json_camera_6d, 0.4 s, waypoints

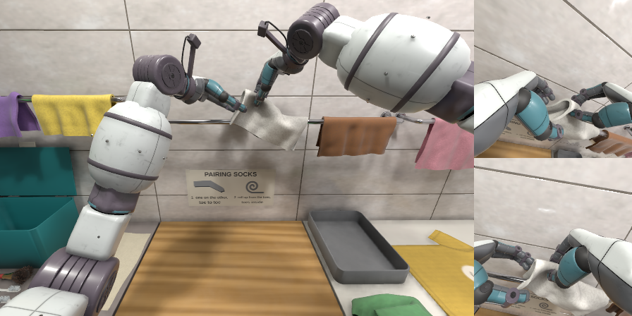R 66 -183 661, -39 70 59, 12 -60 79, 3, tips 21 46 152, 30 68 154, 6 69 153. L -1 -160 647, 85 36 39, 26 35 -90, 66, tips 21 -15 153, 30 -102 155, 6 -101 154. Base. Head 0 22. Camera 1449, 0 -93 -37
{"right": {"position": [0.066, -0.183, 0.661], "rotation": [-0.912, -0.380, -0.153, 0.118, -0.601, 0.790], "gripper": 0.003, "thumb": [0.021, 0.046, 0.152], "index": [0.030, 0.068, 0.154], "middle": [0.006, 0.069, 0.153]}, "left": {"position": [-0.001, -0.160, 0.647], "rotation": [0.459, -0.864, -0.205, 0.262, 0.352, -0.899], "gripper": 0.066, "thumb": [0.021, -0.015, 0.153], "index": [0.030, -0.102, 0.155], "middle": [0.006, -0.101, 0.154]}, "base": [0.000, 0.000, 0.000], "head": [0.000, 0.383]}

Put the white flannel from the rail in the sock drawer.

{"right": {"position": [0.066, -0.184, 0.661], "rotation": [-0.913, -0.379, -0.151, 0.119, -0.601, 0.790], "gripper": 0.000, "thumb": [0.023, 0.052, 0.150], "index": [0.029, 0.065, 0.152], "middle": [0.006, 0.069, 0.153]}, "left": {"position": [0.013, -0.154, 0.653], "rotation": [0.462, -0.864, -0.203, 0.262, 0.351, -0.899], "gripper": 0.067, "thumb": [0.021, -0.014, 0.153], "index": [0.030, -0.102, 0.155], "middle": [0.006, -0.101, 0.154]}, "base": [0.000, 0.000, 0.000], "head": [0.000, 0.386]}
